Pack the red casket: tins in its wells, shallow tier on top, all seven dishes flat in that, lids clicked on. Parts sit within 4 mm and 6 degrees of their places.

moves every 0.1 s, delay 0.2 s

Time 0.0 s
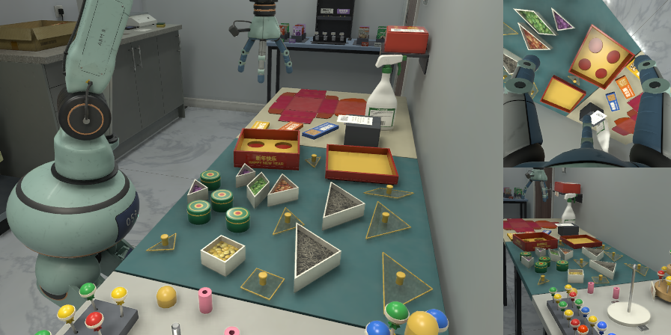C526 R514557528500600500512500599142t500418647i571541647m429541647e435485492

hold
R500503500
R500510500e500509500
R500518500e500518500
R499523500e501522500
R499524500e501521500
R500523500e501520500
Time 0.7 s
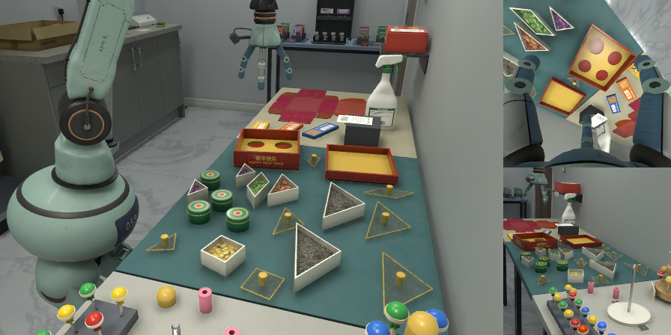C526 R514563528499600500512500599142t500418647i571541647m429541647e435489492

R501519500e501520499
R500515500e500520499
R500509500e500515499
hold
hold
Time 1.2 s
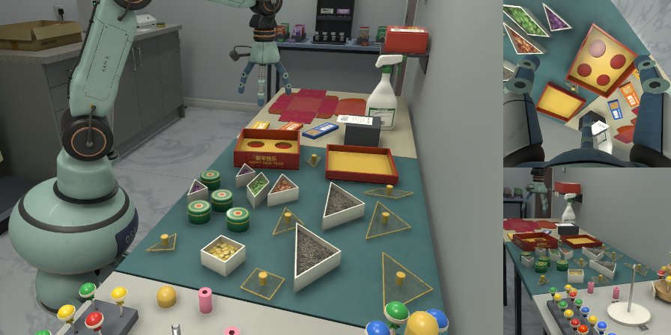C526 R514574528499600500512500599142t500418647i571541647m429541647e435500492

hold
hold
Rt500501500i499500500m501500500
R499500497500499500500t500512500i490494500m510494500
R497500493500498500500
R492500481500496500500t500510499i491495499m509495499
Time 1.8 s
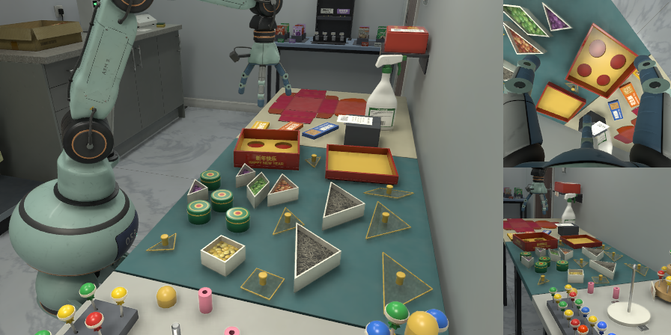C526 R514574528500600500512500599142t500419647i570540647m430540647e435502491

R487501469500493500500t500507499i491495499m509495499
R482501457500490500500t500506500i490494500m510494500
R479502450500488500500t500505500i490494500m510494500
R478508447500488500500t500506500i489494500m511494500
R478517446499487500500t500507500i490494500m510494500
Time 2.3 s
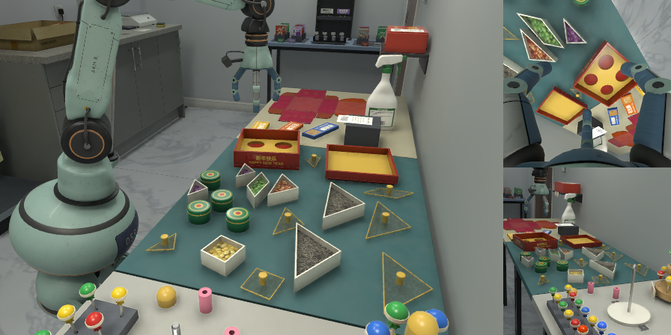C526 R507574512500600501499499600108t500435647i553530647m447530647e427498486

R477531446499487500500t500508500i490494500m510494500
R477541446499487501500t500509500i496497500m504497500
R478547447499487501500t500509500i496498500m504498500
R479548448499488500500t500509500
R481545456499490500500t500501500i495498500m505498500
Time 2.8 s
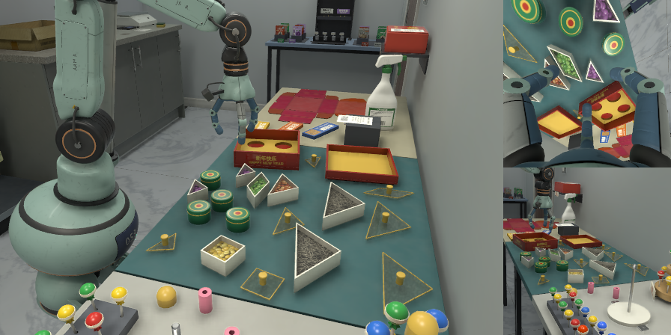C526 R494589483500600502475498597081t500447646i540523647m460523647e413495482

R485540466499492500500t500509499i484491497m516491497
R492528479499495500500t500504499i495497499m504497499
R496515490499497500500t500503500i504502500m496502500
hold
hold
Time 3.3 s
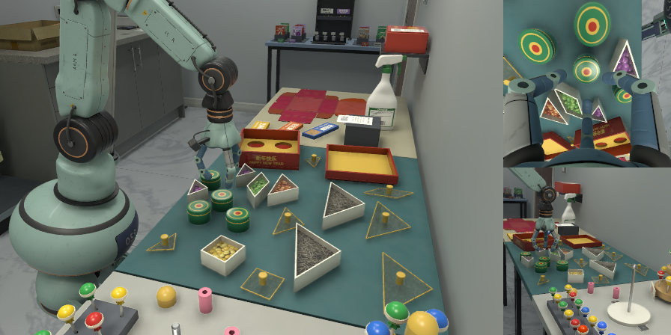C526 R487609465500600502461499592060t500457646i530518645m469518645e417496482

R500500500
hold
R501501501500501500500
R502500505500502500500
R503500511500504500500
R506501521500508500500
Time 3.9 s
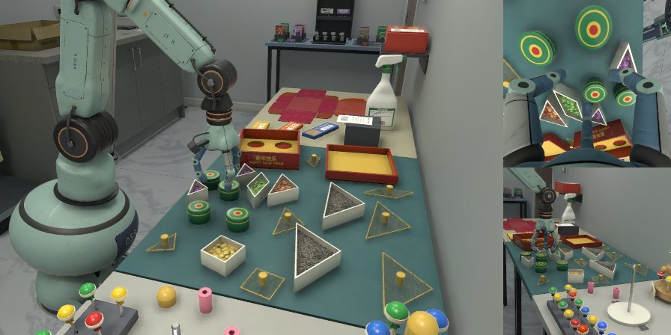C526 R486610464500600501461499592071t500456646i538522646m462522646e418496482

R508503529500512500500
R507506525500510500500
R504508516501506500500
R502505507501503500500
R500502502
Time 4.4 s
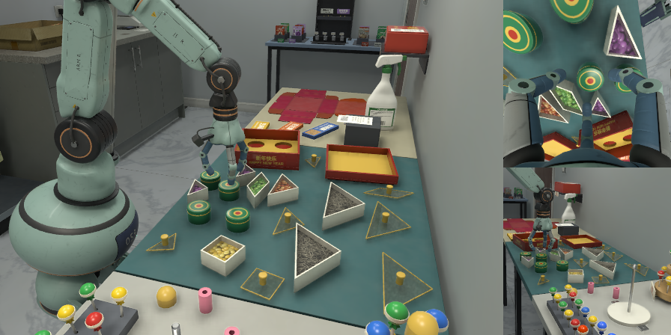C526 R490611475500600500474500597071t500456646i538522646m462522646e420497482

hold
hold
R500503499
R500508500
R500516500
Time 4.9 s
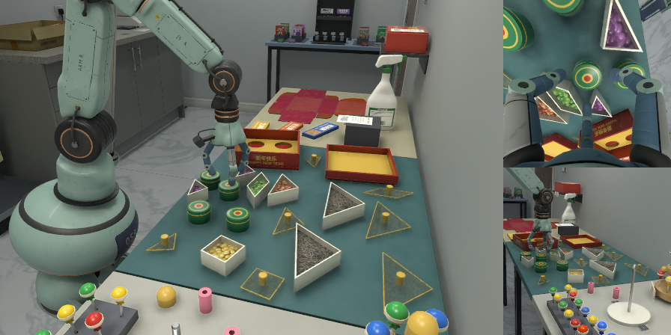C526 R490613477500600501477499597071t500456646i538522646m462522646e421497482

R500522500
R501518500
R500511500
R499505500
hold
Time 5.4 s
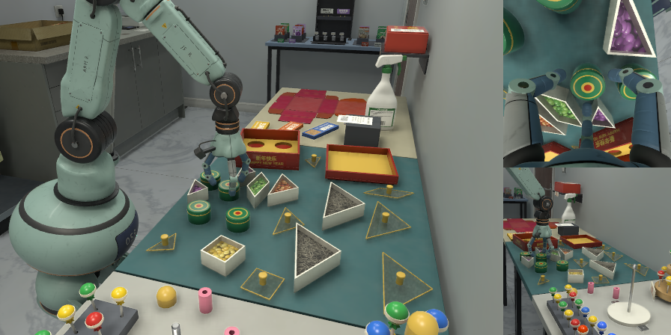C526 R490621477500600501477499597071t500456646i538522646m462522646e427498481

hold
hold
R500501500t500512500i490494500m510494500
hold
Rt500511500i490494500m510494500
Rt500501500i498499500m502499500
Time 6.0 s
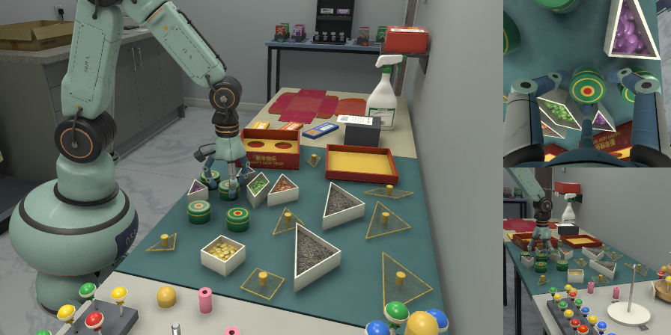C526 R490622477500600501477499597060t500463646i533519646m467519646e428499481

Rt500503498i494497498m506497498
Rt500507497i490494496m510494496
hold
R500497500i491495497
R501491500
R501480501
R502470503
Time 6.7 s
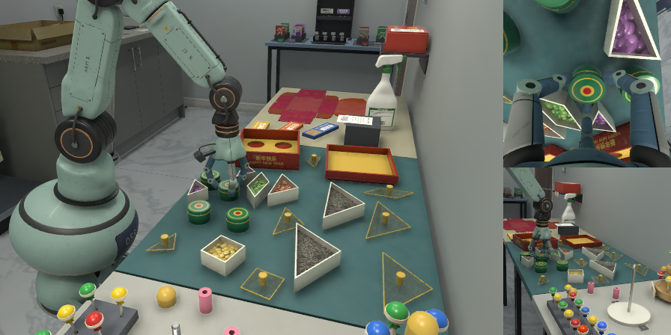C526 R490622477500600501477499597052t500466646i529516646m470517646e427499481

R506465511
R512466522
R520476537500501501500
R526488549500502501500
R530496556500502500500
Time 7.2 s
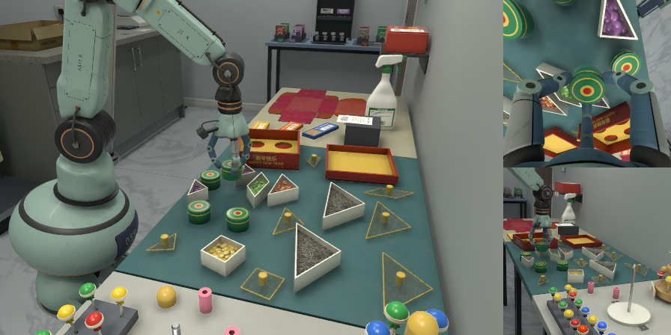C526 R493607482500600501477499597052t500466646i529516646m470517646e420497482

R531499560500502500500
R532500561501502500500
R532501561501502499500
R532501560501502499500
R532500560501502499500
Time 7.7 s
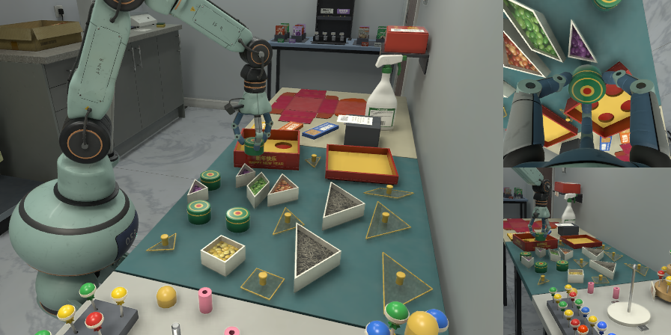C526 R509603512499600500481500598052t500466646i529516646m470517646e435502488

R532500560501503500500
R530501557
R525503548501502499500
R519505536
R511507521
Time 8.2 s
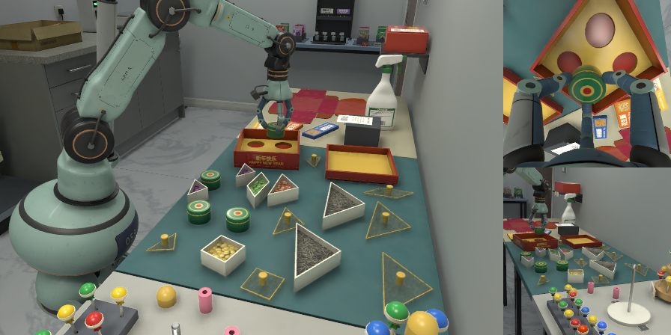C526 R527603544498600500485500599052t500466646i529516646m470517646e454515504

R506509509
R502506503
hold
hold
hold
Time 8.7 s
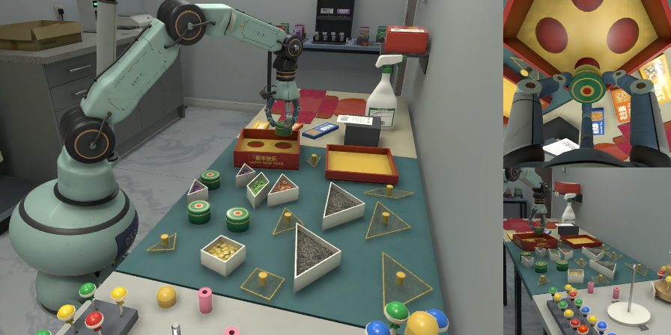C526 R533607554499600500486500599052t500466646i529516646m470517646e460522511

R500501500
R500503500
R500507500
R500511500
R500514500
R501515500
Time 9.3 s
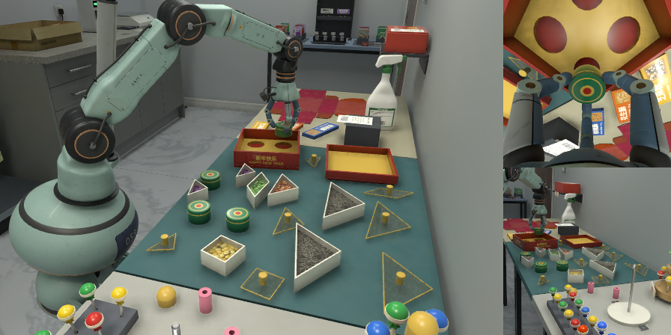C526 R533609555500600501486499599052t500466646i529516646m470517646e461523511

R500515500
R500514500
R500513500
R500512500
R500508500
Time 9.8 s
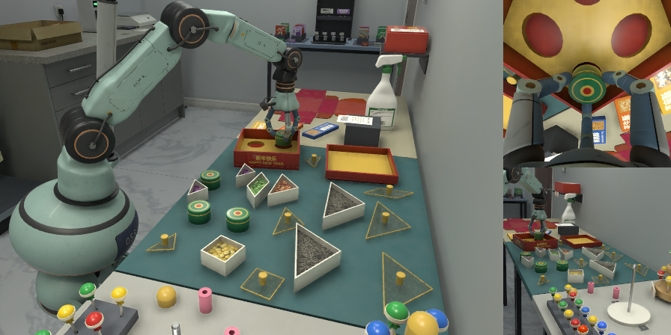C526 R533617555499600501486499599052t500466646i529516646m470517646e462525512

R500504500
R500502500
hold
hold
Rt500503499i495498499m505497499
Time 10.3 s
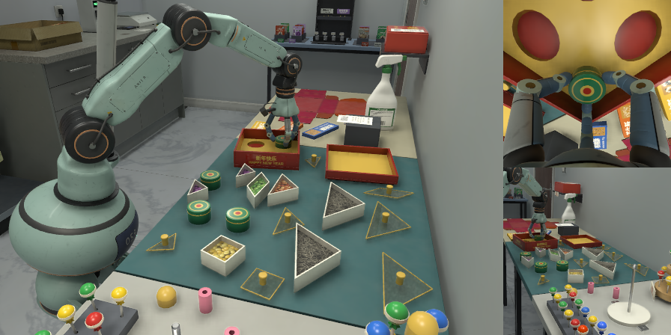C526 R533621555500600501486499599052t500466646i529516646m470517646e463526513

R499499499t500500501i500500501m501500500
Rt500498500i502501500m499501500
R500498500m499501500
R500492500
R500487500
R500490500
R500496500
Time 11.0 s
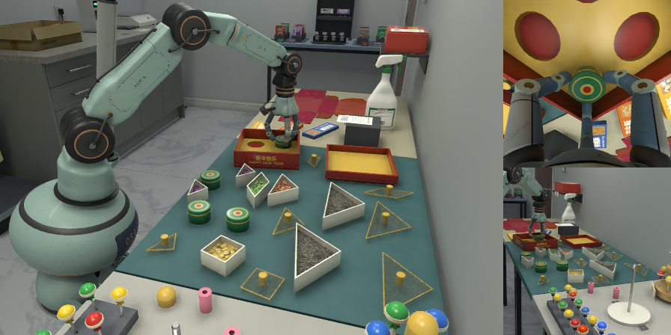C526 R533619554500600501486499599056t500464646i531517646m469518646e463525512

Rt500499500i501501500
Rm499501500
Rt500493501i506504501m494504501
R500496500t500493501
R500491499i505503500m495503500
R497484495
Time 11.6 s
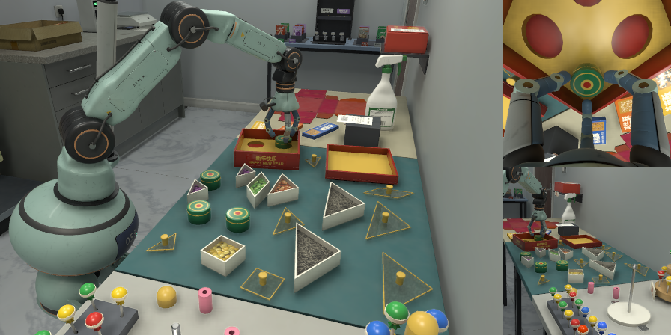C526 R532616554499600501486499599060t500462646i533519646m467519646e462524512

R494480489i501501500
R487485476500501500500
R480493462
R474497452500501501500
R470499447500501501500
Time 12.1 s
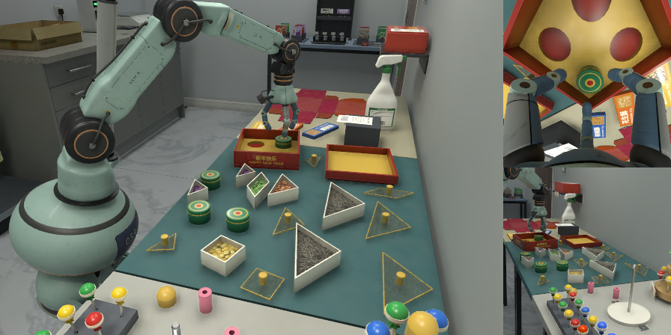C526 R529609549500600501486499599071t500457647i538522647m462522647e458519507

R469500444500501500500
R469500444500501500500
R469500444499502501500
R470500444
R470500445499501501500
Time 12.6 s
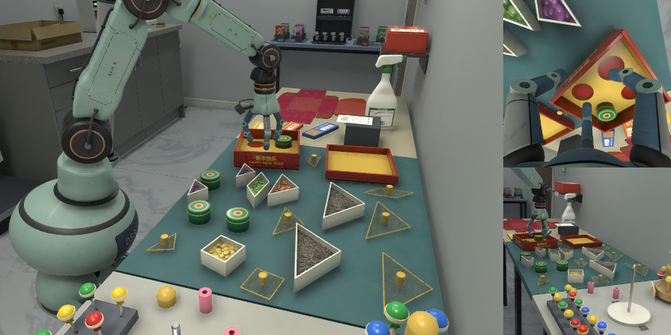C526 R513608521500600502488498599071t500457647i538522647m462522646e441505492

R469500444
R470500444499501500500
R470500444499502500500
R470500444
R470500444499501501500
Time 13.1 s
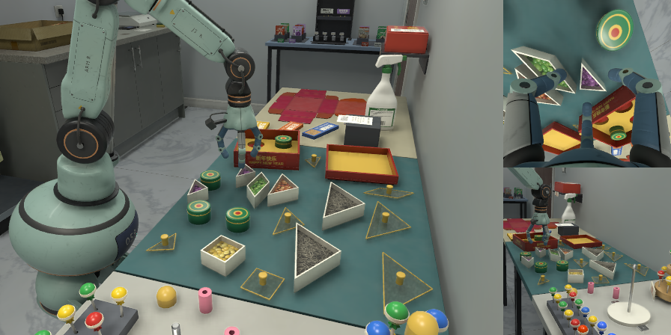C526 R496608491500600502491498600071t500457647i538522647m462522646e423497483

R470500445499501501500
R471501446499501501500
R476504454499501501500
R482507464
R490509478
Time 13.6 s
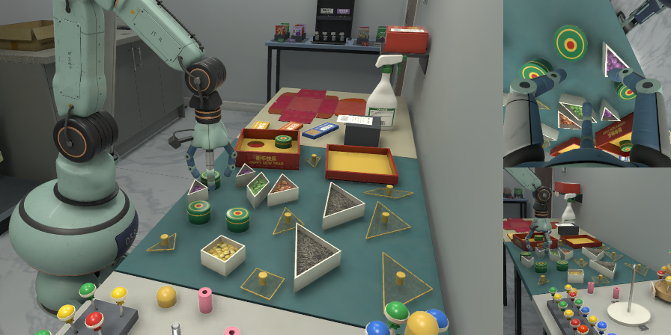C526 R479608461500600502493498600071t500457647i538522647m462522646e412495484

R495509490
R498506496
R500502499499501500500
R501500500
hold
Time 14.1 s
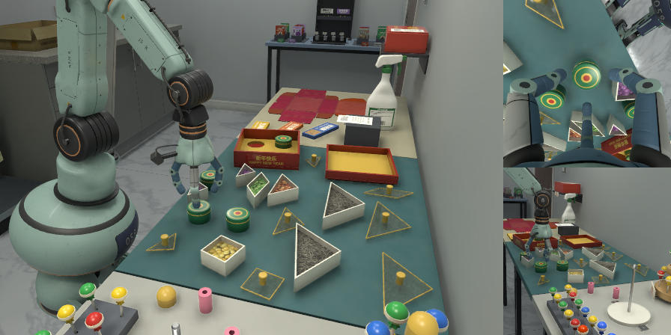C526 R473612450500600502494498600071t500457647i538522647m462522646e414495484

R500501500
R500504500
R501508500500499500500
R501516500
R500522499
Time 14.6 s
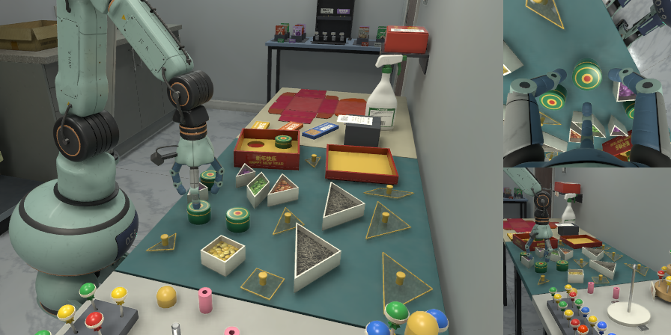C526 R473613450500600501495499600071t500457647i538522647m462522646e414495483

R500519499
R500511500
R499505501
hold
R500500500
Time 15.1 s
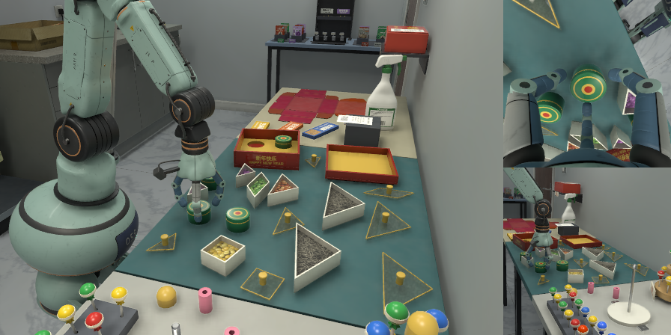C526 R473622450500600501494499600071t500457647i538522647m462522646e420497480

hold
Rt500506500i495497500m505497500
Rt500513500i490494500m510494500
R500501500t500513500i489494500m510494500
Rt500503499i497498499m503499499
Rt500504498i494496498m506497498
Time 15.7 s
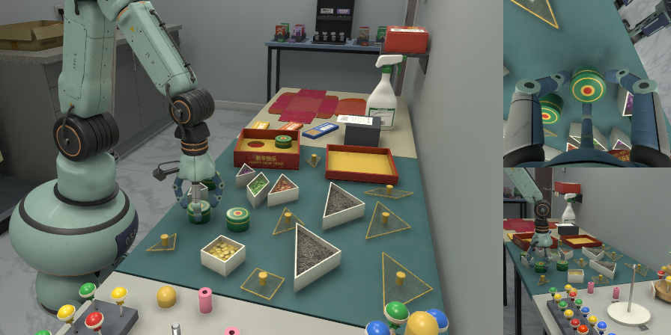C526 R473622450500600501494499600056t500465647i532518647m468518647e420497480

Rt500508497i490494497m511494497
Rt500509498i489494497m511493497
Rt500509498
R500497500m510494497
R501492500
R502480504500502500500
R504469511500504500500
R509464525500508500500
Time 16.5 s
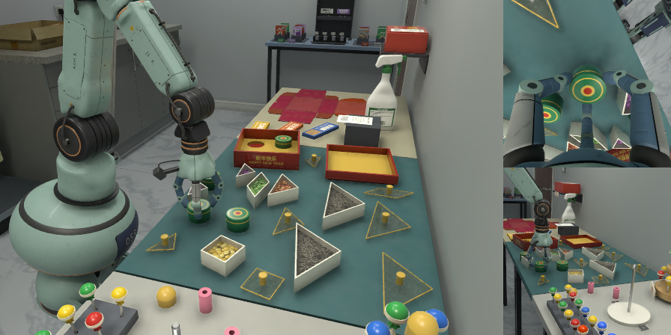C526 R473621450500600501494499600052t500467647i530517646m470517646e420497481

R515467538500512500500
R519477548500516500500
R521488555500519500500
R522495559501519500500
R523499559501519500500
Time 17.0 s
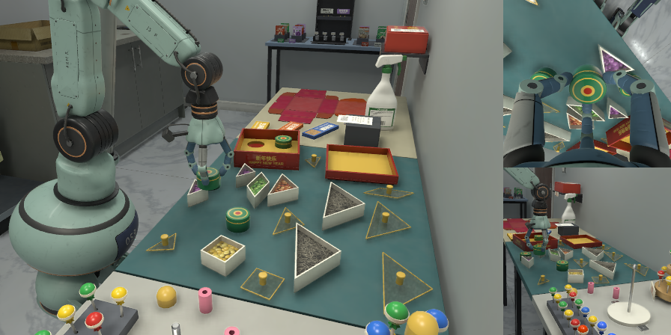C526 R479605466500600500512500599052t500467647i530517646m470517646e408495484

R522501558501519500500
R522501559502520500500
R522500560502520499500
R523500559501519499500
R522501558501519500500
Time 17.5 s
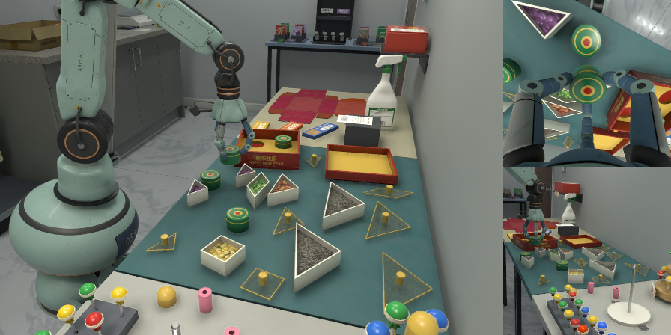C526 R492604497499600500547501588052t500467647i530517646m470517646e419496482

R522502557501519500500
R519503550502516500500
R515505540502513500500
R509508526501508499500
R505509513501504499500
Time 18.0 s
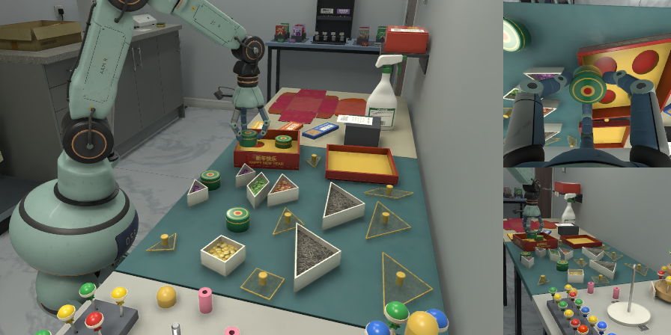C526 R504604527499600500573501568052t500468647i530517646m470517646e435502491

R502506504
R500502501i490493497m510493497
hold
hold
R500501500
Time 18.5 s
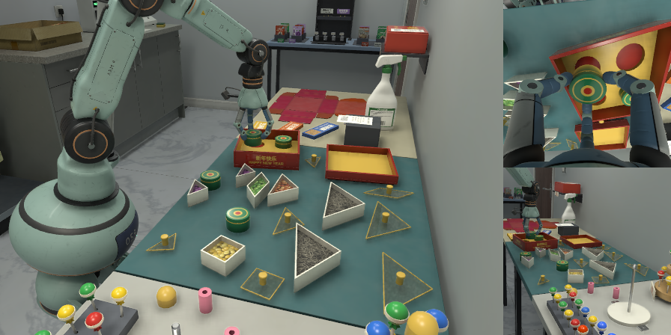C526 R506607534500600501579499561052t500467647i530517646m470517646e439504495

R501503500
R500507500
R500510500500500501500
R500513500
R500515500
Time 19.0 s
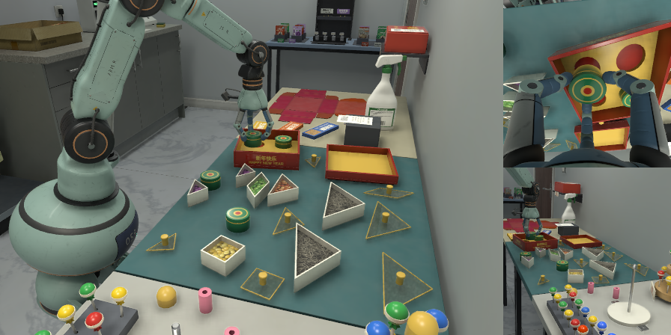C526 R506609534500600501579499562052t500467647i530517646m470517646e440504495

R500515500499500500500
R500514500
R500514500
R500512500
R500508500
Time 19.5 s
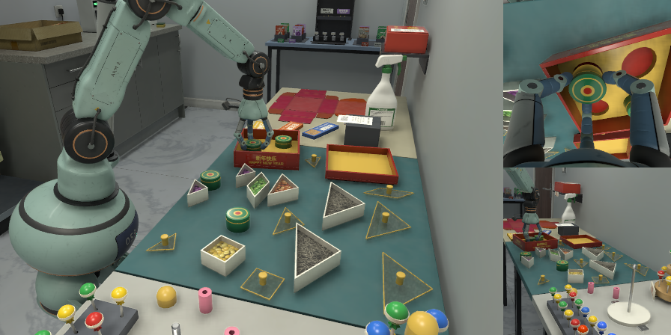C526 R506617534499600500579501561052t500467647i530517646m470517646e443506497

R500504500
hold
hold
Rt500506498i492495498m507495498
Rt500502499i497498499m503498499
R501499501t500499500i501501500m499501500
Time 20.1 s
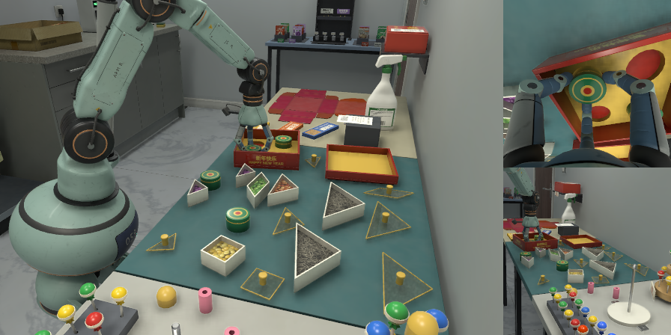C526 R506620534499600500579501561052t500467647i530517646m470517646e445508498

R501497501t500498500i503502500m498502500
R500492500t500498500m498501500
R500487500
R500491500t500498500i499500500m500499500
R500497500i499500500m501500500
Rm500501500
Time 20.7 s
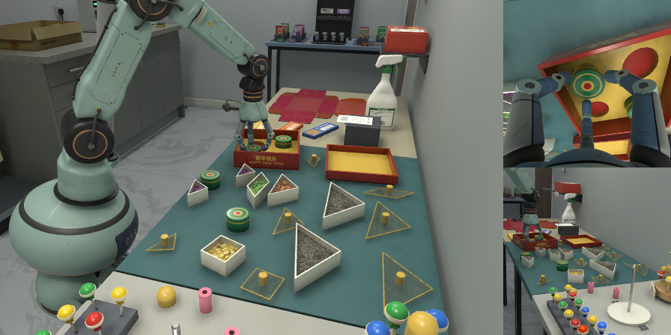C526 R507617534499600500579500561058t500464647i533519646m468518646e444507497

Rm500501500
R500499500t500494500i505503500m495503500
R500495500t500493500i506503500m494503500
R500490499
R500484494500501500500
R499481487500502500500
R497485472500504500500
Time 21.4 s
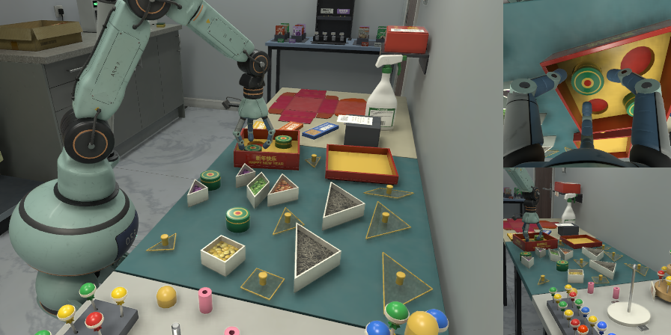C526 R507614534499600500579500561070t500457647i537521646m463521646e443506497

R496493458500505500500
R495498446500507500500
R494500439500508500500
R494500436499509500500
R494500436499509500500
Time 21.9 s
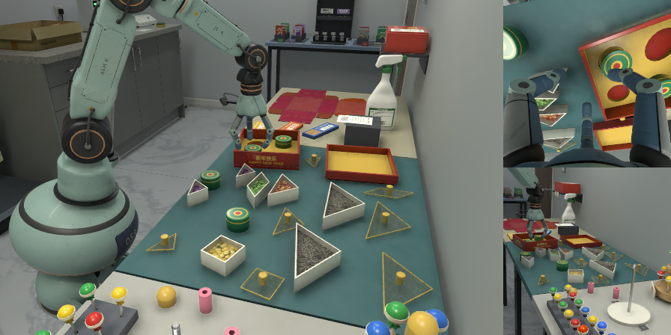C526 R505608517500600501584500555071t500456647i538522646m462521646e435501489

R494501436499508500500
R494501435499508500500
R495500436499509500500
R495501436499509501500
R495501437499508501500
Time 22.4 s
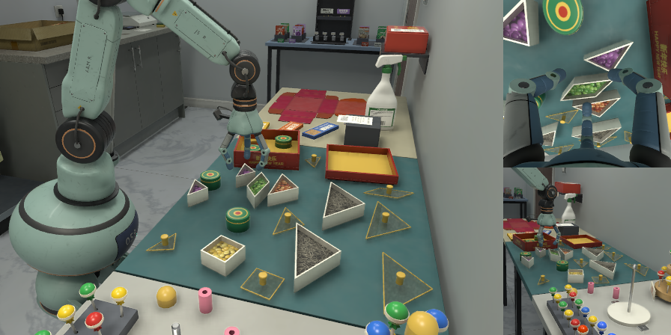C526 R501608482500600502591499541071t500456647i538522646m462521646e427498482

R495501439499508500500
R495504447499507500500
R496508459499506500500
R498510475
R500510488
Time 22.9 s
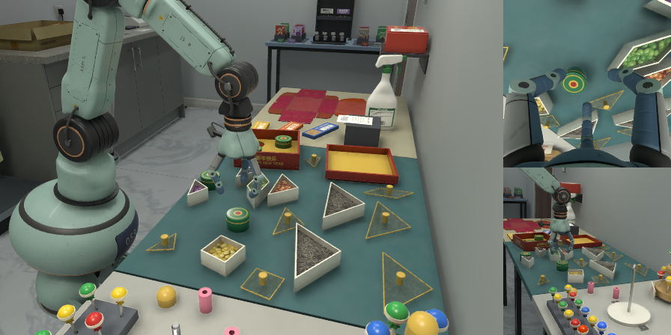C526 R497609449500600502596499526071t500456647i538522646m462521646e429499477

R500507496499501500500
hold
hold
hold
R500503500
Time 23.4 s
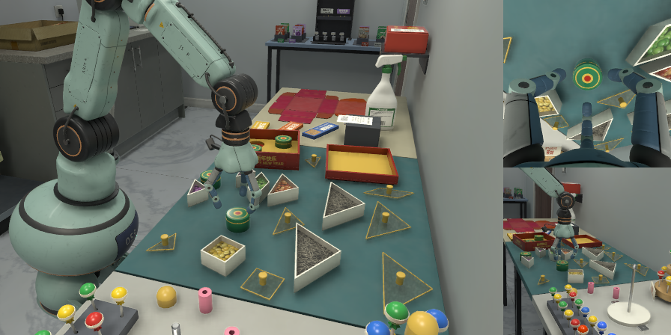C526 R496613442500600501597499523071t500456647i538522646m462521646e432501475

R500508500
R500516501
R500522501
R500518500500499499500
R500511500
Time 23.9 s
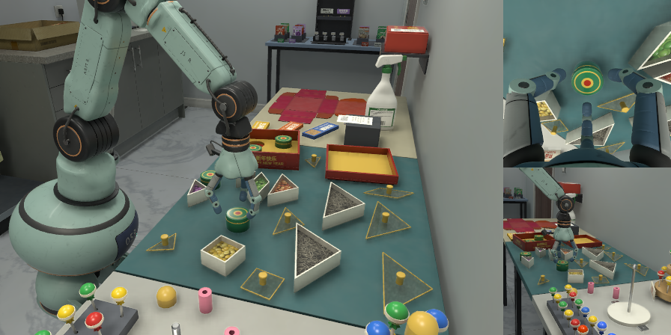C526 R496618442500600501597499523071t500456647i538522646m462521646e434502474

R500505500
hold
hold
hold
Rt500512500i490494500m510495500
R500501500
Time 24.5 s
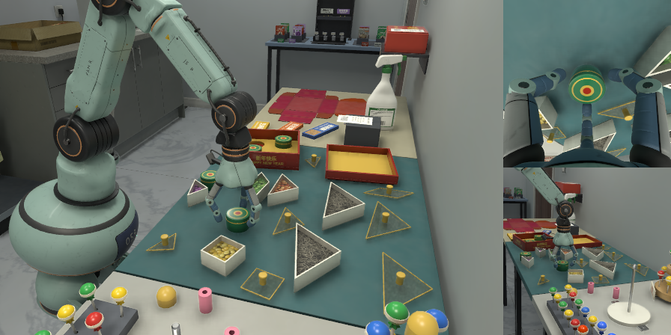C526 R497622442501600501597499524071t500456647i538522646m462521646e437503473

Rt500512500i490494500m510494500
Rt500502499i497498499m503498499
Rt500505498i494496498m506496498
Rt500508497i489494496m510494496
Rm510494497
R500496500i490495497
R500491501
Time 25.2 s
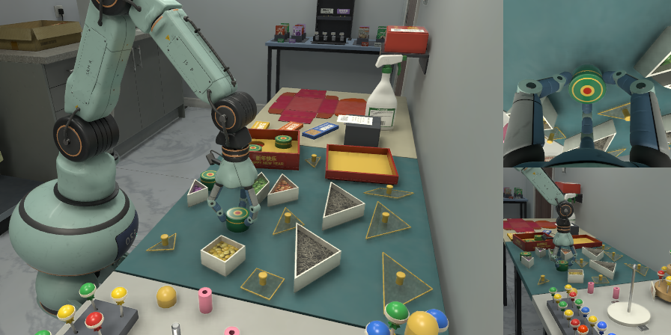C526 R497622442501600501597499524052t500466646i530517646m470517646e437503473

R502480508
R506470517500501500500
R511465532
R516467544500502501500
R519477554
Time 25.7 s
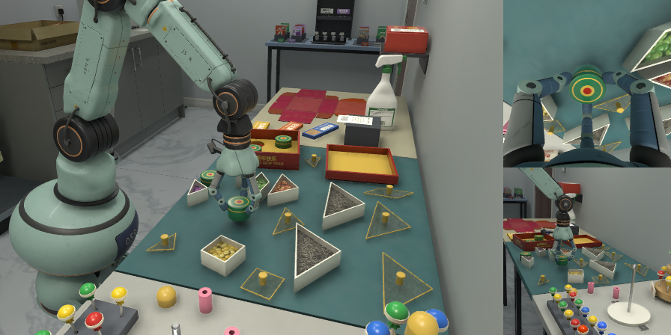C526 R498614446501600501597499523052t500467646i529517646m470517646e432501475

R521488559500502500500
R522495561
R522499561501502500500
R522501561501502500500
R521501561501502500500
